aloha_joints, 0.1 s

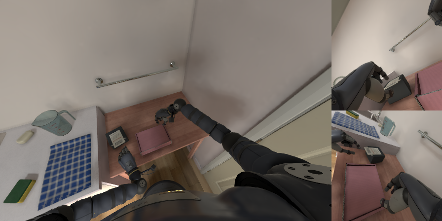R joints 33 22 -45 80 61 -61 -29, 524 -50 153, -11 7 -99, 48 88 1, 12, tips 15 28 124, 15 65 125, 6 44 75, -10 40 66, -21 39 59. L joints 8 26 -81 81 -73 -100 126, 398 186 102, 77 31 -55, -48 -29 -83, 16, tips 15 -25 125, 15 -69 125, 6 -44 74, -10 -40 66, -21 -39 60. Torso joints 906. Base. Head -10 52. Camera 124 -14 810, 61 -11 -79, -17 -98 0
[0.148, 0.448, -1.418, 1.415, -1.282, -1.738, 2.207, 0.16, 0.015, -0.025, 0.125, 0.015, -0.069, 0.125, 0.006, -0.044, 0.074, -0.010, -0.040, 0.066, -0.021, -0.039, 0.060, 0.569, 0.377, -0.783, 1.402, 1.059, -1.070, -0.511, 0.12, 0.015, 0.028, 0.124, 0.015, 0.065, 0.125, 0.006, 0.044, 0.075, -0.010, 0.040, 0.066, -0.021, 0.039, 0.059, 0.906, 0.000, 0.000, 0.000, -0.176, 0.907]

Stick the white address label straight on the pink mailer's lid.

[0.153, 0.451, -1.401, 1.322, -1.285, -1.761, 2.316, 0.16, 0.015, -0.025, 0.125, 0.015, -0.069, 0.125, 0.006, -0.044, 0.075, -0.011, -0.040, 0.066, -0.021, -0.039, 0.060, 0.558, 0.397, -0.755, 1.416, 1.031, -1.061, -0.425, 0.13, 0.015, 0.027, 0.124, 0.015, 0.066, 0.126, 0.006, 0.044, 0.075, -0.010, 0.040, 0.066, -0.021, 0.039, 0.060, 0.905, 0.000, 0.000, 0.000, -0.176, 0.907]
